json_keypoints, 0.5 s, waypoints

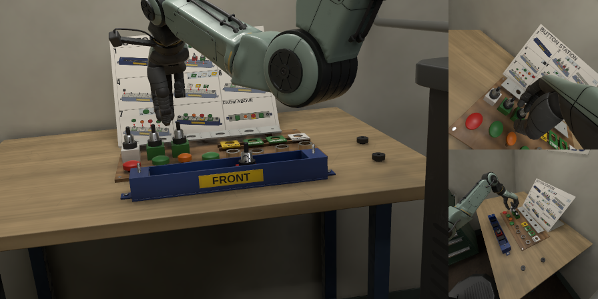R 660 269 106, -1 0 -100, 100 -4 -1, 28, tips 19 33 148, 31 80 150, 8 79 150, -13 48 80. Base. Camera -371 326 331, 94 -16 -29, -19 -98 -7
{"arm": {"points": [660.7, 268.7, 225.6, 636.2, 269.6, 105.7, 683.8, 267.8, 105.4], "thumb": [19.4, 32.7, 148.4], "index": [30.8, 79.7, 149.8], "middle": [7.6, 79.3, 149.9], "ring": [-13.3, 48.4, 79.6]}, "base": [0.0, 0.0, 0.000]}

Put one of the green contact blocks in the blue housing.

{"arm": {"points": [690.0, 289.5, 223.8, 666.6, 291.2, 103.7, 714.2, 289.0, 103.9], "thumb": [19.6, 32.8, 149.1], "index": [30.8, 79.8, 149.9], "middle": [7.6, 79.2, 149.9], "ring": [-13.2, 48.3, 78.8]}, "base": [-0.3, 0.0, 0.000]}
